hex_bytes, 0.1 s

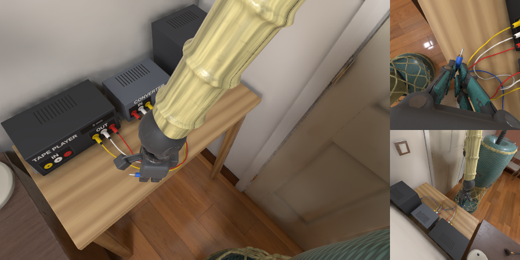R -61 592 237, -17 98 5, -5 -6 100, 10. Camera 679, 8 84 54, 100 -9 0

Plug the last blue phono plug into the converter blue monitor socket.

70F88C7DE7F97E38C3F31
